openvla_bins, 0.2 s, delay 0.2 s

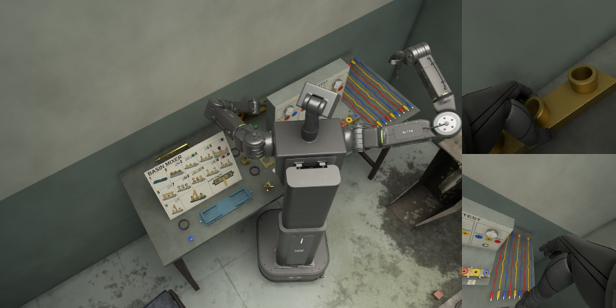R 708 -370 1575, 8 52 85, -2 -85 52, 81, tips 13 -10 103, 18 89 104, 3 90 105, -11 90 102, -24 88 86. L 130 -242 2103, 26 44 86, 47 72 -51, 43, tips 13 -11 105, 17 -67 105, 3 -67 105, -10 -67 102, -23 -67 91. Base. Camera 1692, -8 -52 -85

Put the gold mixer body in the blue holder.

128 128 128 128 128 128 255 128 128 128 128 128 128 128 128 128 128 128 128 128 128 128 127 123 120 128 128 128 92 128 128 128 128 128 128 128 128 128 128 128 128 128 128 128 128 128 128
